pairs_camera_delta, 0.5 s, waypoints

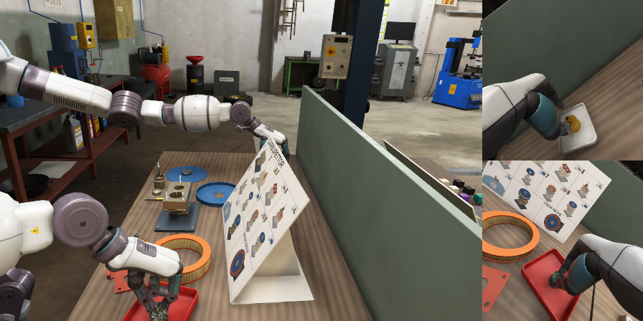R -167 289 670, -4 93 38, 98 -4 19, 0, tips 21 43 153, 24 71 155, 9 55 79. L 143 13 1323, 16 92 36, -98 9 20, 20, tips 21 -30 153, 22 -87 155, 9 -54 93. Base. Camera 578, 3 -93 -38

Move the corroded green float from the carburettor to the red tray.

R: position x=+0 y=+1 z=+0 grip=+2 thumb thumb_x=+0 thumb_y=-2 thumb_z=+0 index index_x=+0 index_y=+1 index_z=+0 middle middle_x=+0 middle_y=+0 middle_z=+0 | L: position x=+0 y=+19 z=+8 rotation rx=+0.0 ry=-0.6 rz=+0.2 grip=-14 thumb thumb_x=+0 thumb_y=-10 thumb_z=+0 index index_x=+1 index_y=+7 index_z=+0 middle middle_x=-1 middle_y=+0 middle_z=+0 | base forward=+0 left=+0 turn_left=+0.0
